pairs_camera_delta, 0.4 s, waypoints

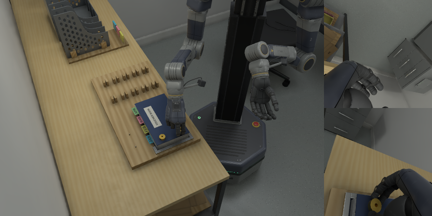R 73 83 1257, 4 65 75, 1 76 -66, 18, tips 15 32 124, 24 64 125, 6 64 125, -10 42 56, -22 41 51. L 402 16 1115, 16 73 -67, 3 -68 -73, 30, tips 15 -24 124, 21 -69 126, 4 -69 125, -13 -70 122, -28 -72 109. Base. Camera 1843, -3 -66 -75

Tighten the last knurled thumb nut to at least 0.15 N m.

R: position x=+0 y=+1 z=+0 rotation rx=+1.8 ry=+28.3 rz=+32.9 grip=-15 thumb thumb_x=+1 thumb_y=+11 thumb_z=-3 index index_x=-1 index_y=-7 index_z=-1 middle middle_x=+0 middle_y=-6 middle_z=-2 ring ring_x=-1 ring_y=+1 ring_z=-1 little little_x=+0 little_y=+0 little_z=+0 | L: position x=+0 y=+0 z=+0 rotation rx=+0.0 ry=+0.1 rz=+0.0 grip=+1 thumb thumb_x=+0 thumb_y=+0 thumb_z=+0 index index_x=+0 index_y=+0 index_z=+0 middle middle_x=+0 middle_y=+0 middle_z=+0 ring ring_x=+0 ring_y=+0 ring_z=+0 little little_x=+0 little_y=+0 little_z=+0 | base forward=+0 left=+0 turn_left=+0.0
